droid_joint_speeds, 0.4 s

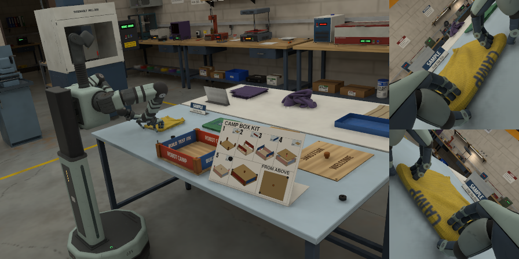R joints 101 30 38 120 -5 52 -56, 485 -62 821, 26 20 -95, 90 30 31, 27, tips 13 19 104, 18 59 106, 4 59 105, -11 60 102. L joints 101 33 36 121 -7 52 -59, 480 76 819, 26 -19 -95, -91 29 -30, 27, tips 13 -20 104, 18 -59 106, 3 -60 105, -11 -60 102. Torso joints 705. Base. Camera -827 -1928 1613, 62 71 -34, 72 -68 -10

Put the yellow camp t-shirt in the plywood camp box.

[-0.01, -0.01, 0.00, -0.03, 0.00, -0.01, 0.01, 0.71, 0.000, 0.007, 0.000, 0.000, -0.013, 0.000, 0.000, -0.009, 0.000, 0.000, -0.007, 0.000, -0.01, 0.00, 0.02, -0.02, 0.02, -0.01, 0.00, 0.72, 0.000, -0.007, 0.000, 0.000, 0.011, 0.000, 0.000, 0.009, 0.000, 0.000, 0.009, 0.000, 0.000, 0.000, 0.000, 0.000]
